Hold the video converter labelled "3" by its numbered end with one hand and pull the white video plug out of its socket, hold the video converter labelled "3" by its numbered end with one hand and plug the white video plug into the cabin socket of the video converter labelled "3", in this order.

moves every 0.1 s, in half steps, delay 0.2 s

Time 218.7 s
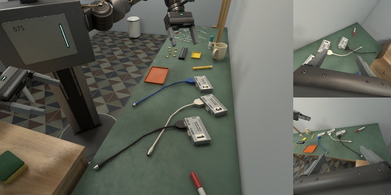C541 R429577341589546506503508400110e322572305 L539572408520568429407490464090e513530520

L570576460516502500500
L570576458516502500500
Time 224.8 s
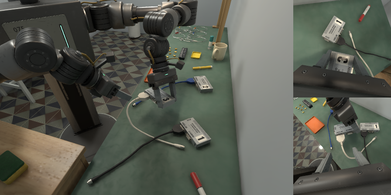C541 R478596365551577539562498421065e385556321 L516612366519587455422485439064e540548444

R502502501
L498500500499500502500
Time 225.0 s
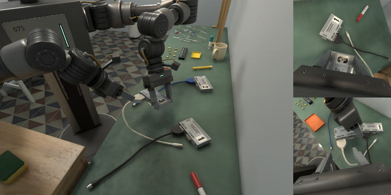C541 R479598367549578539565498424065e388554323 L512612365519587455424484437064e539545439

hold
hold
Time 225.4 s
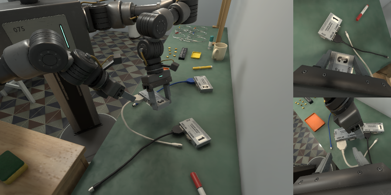C541 R480598367549578539565498424065e388554323 L512612364518587455425483437064e539545439

hold
L498498500
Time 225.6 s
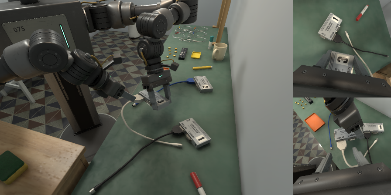C541 R480598367549578539565498424065e388554323 L512612364518587455425483437064e539545439

hold
hold
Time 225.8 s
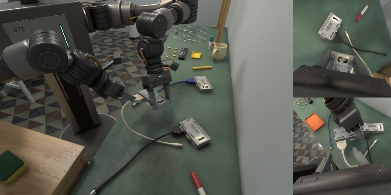C541 R479598367549578539565498424065e388555323 L512612364518587455425483436064e539545439

hold
hold
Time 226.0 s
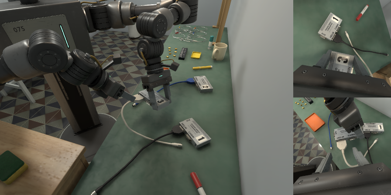C541 R479598367549578539565498424065e388555323 L512612364518587455425483437064e539545439

hold
hold
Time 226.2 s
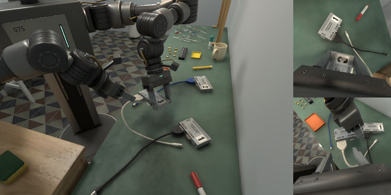C541 R479598367549578539565498424065e388555323 L512612364518587455425483437064e539545439

R508512506500500500493
R515526513
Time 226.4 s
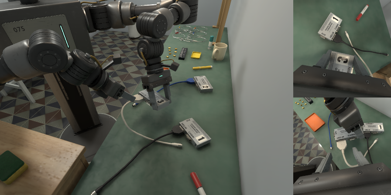C541 R479598367549578539565498424065e388555323 L512612364518587455425483437064e539545439

R523540519500502500500
R526544520
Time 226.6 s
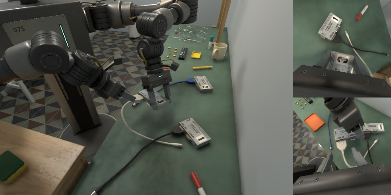C541 R480600368549578539565498424058e388555323 L512612364518587455425483437064e539545439

R524542521
R521534518
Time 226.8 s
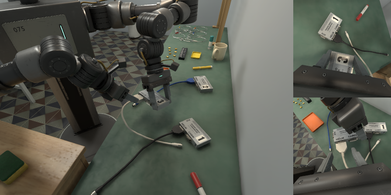C541 R483604370549578539564498423058e390557325 L512612364518587455425483436064e539545439

R515526513
R511516510500500498494
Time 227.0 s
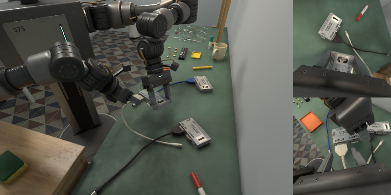C541 R485608372549578539564498423058e393560327 L512612364518587455425483437064e539545439

R505508505
R500504502500500500500
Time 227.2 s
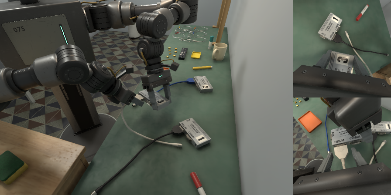C541 R487611373549578539564498423058e394562329 L512612364518587455425483437064e539545439

hold
hold
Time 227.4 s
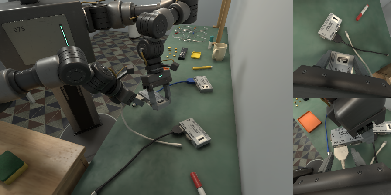C541 R488611373550578539564497423052e394562329 L512612364518587455425483437064e539545439

R498500500500500500460
R498500500500500500460
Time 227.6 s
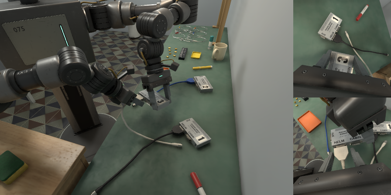C541 R488612373549578539564498423052e395562329 L512612364518587455425483437064e539545439

R500500500500500500460
hold
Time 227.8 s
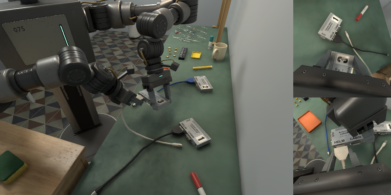C541 R487612373549578539564498423039e395562329 L512612364518587455425483436064e539545439

hold
hold
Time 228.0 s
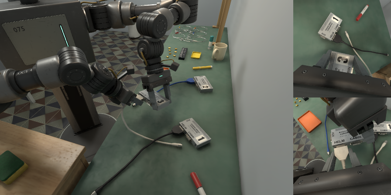C541 R487612373549578539564498423039e395562329 L512612364518587455425483436064e539545439

hold
hold
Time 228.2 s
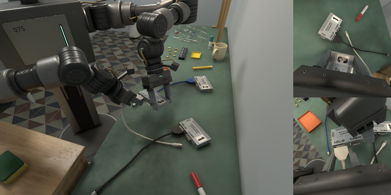C541 R488612373549578539564498423039e395562329 L512612364518587455425483436064e539545439

R498498499499504502500 L499498502500502500500
R495498495497506503500 L501500504502504500500e499492502
R492498494495508503500 L503500505503506497500e501490506
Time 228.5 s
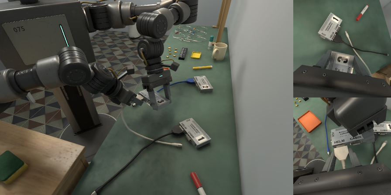C541 R487612373549578539564498423039e395562329 L512612364518587455425483436064e539545439

R492498492497508503500 L506500507503508495500
R491498490499498502500 Le499490506
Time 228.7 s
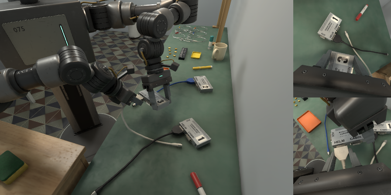C541 R487612373549578538563498422039e395562329 L512612364518587455424483437064e539544439

R493500487499488504500
R495498487499484504500
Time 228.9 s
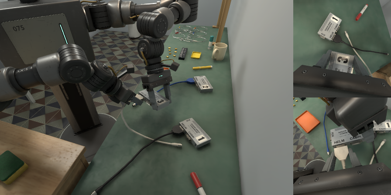C541 R487611373550579536561497421039e395561329 L512612364518587455424483438065e539544439

R495496487499486504500 L506500507
R491496490498500500500
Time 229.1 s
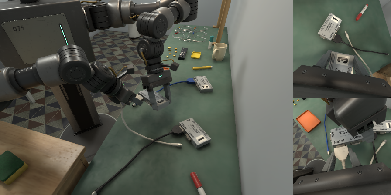C541 R487612373548579538564498423039e395561330 L512612364518587455424483437065e539543439

R490496492498514499500
R488498493498518499500
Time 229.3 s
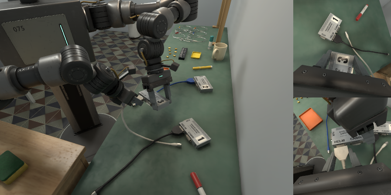C541 R487612373545579541568499427039e396559331 L512612364518587455424483437065e539542439

R487498491496514501500
R491498490497502503500
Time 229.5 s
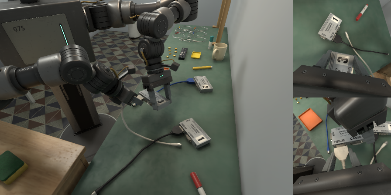C541 R487611373548579538564498423039e395561329 L512612364518587455424483437064e539542439

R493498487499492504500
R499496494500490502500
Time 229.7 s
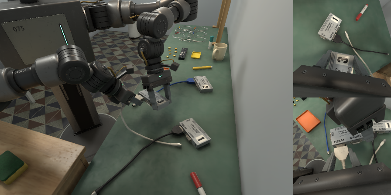C541 R487611373550579536562497421039e394561329 L512612364518587455424483437064e539542439

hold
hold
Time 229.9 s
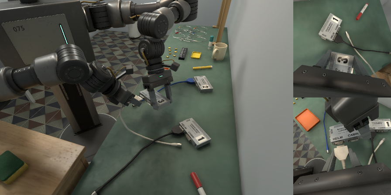C541 R486611371547580538564498423039e394560329 L513612365518587455422485440064e540543440

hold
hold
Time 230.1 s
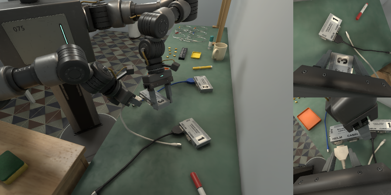C541 R486611371547580538565498424039e395560329 L513612365518587455422485440064e540543440

hold
R498498500
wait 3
R495498497500502498500 L497498503500498502500
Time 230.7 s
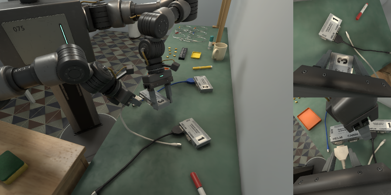C541 R486611371547580538565498424039e395560329 L513612365518587455422485440064e540543440

R495496495501504498500 L491498506499496502500e497490497
R501496494 L487496514499494502500e499480502
R511498493 L484496520499494502500e497474503
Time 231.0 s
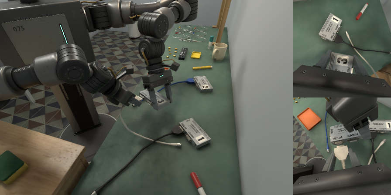C541 R486611371547580538565498424039e394560329 L513612365518587455422485439064e540543440

R517498496 L486498528e499476511
R520500497 L489500530e499484513
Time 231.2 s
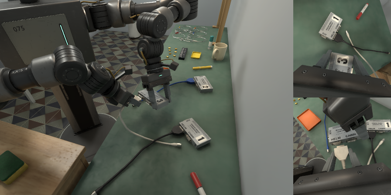C541 R486611371548579538564498423039e393560328 L511612366518587455424484438064e539541440

R516500500 L491500523
R511500503 L493500514502500501500
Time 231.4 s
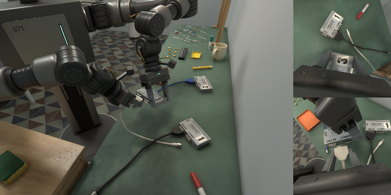C541 R487611370548579538564498423039e395560329 L510612369518587454425483437064e539539441

R506498501
hold
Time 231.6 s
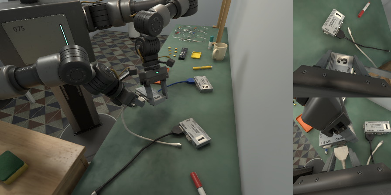C541 R489611370548579538564498423039e396559331 L509612371518587454425483437064e539538443

hold
hold
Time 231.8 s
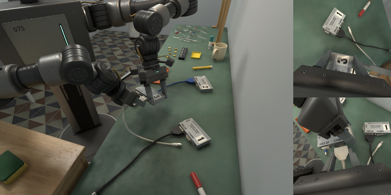C541 R490611370548579538564498423039e397559331 L509612372518587455425483436064e539538443

hold
L498498500
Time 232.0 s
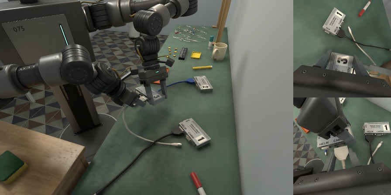C541 R490611370548579538564498423039e397559331 L509612372518587455425483436064e539538443

hold
hold
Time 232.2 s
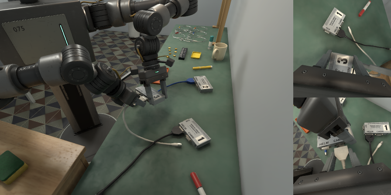C541 R490611370548579538564498423039e397559331 L509612372518587455425483436064e539538443

R498500500498500500500
R498502500
R498502500
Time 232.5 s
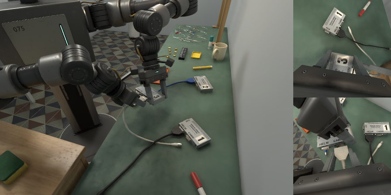C541 R490611370548579538564498423039e397559331 L509612372518587455425483436064e539538443

R496504501
hold
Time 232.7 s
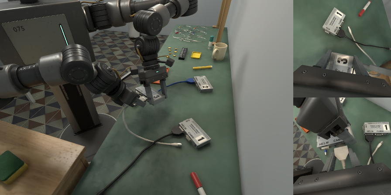C541 R490611370548579537564497423039e397559331 L509612372518587455425483436064e539538443

R498500500
hold
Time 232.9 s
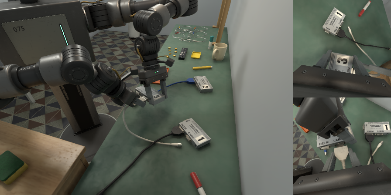C541 R490611370548579537564497423039e397559331 L509612372518587455425483437064e539538443

hold
hold
R500500502500498500500
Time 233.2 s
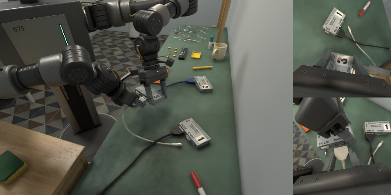C541 R490612370548579538564497423039e397559331 L509612372518587455425483437064e539538443

hold
R503500503
R503500505 L498498499
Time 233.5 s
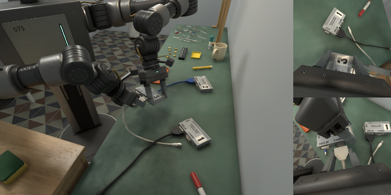C541 R490612370548579538564498424039e397559331 L509612372518587455425483437064e539538443

R506500507 L495496497499500502500
R506500509 L495496495497498503500
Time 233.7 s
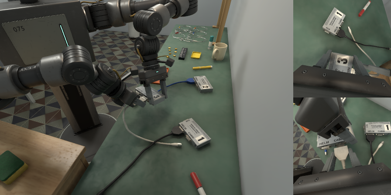C541 R490612371548579538565498424039e397559332 L509612372518587455425483436064e539538443

R509500512501498498500 L492496494497496505500
R512500516 L490494492497496505500
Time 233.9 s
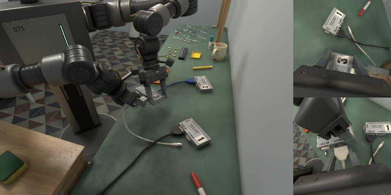C541 R490612371548579538565498424039e398559332 L509612372518588455424483437064e539538443

R513500518 L489494490497496505500
R513500519 L487492489495496505500
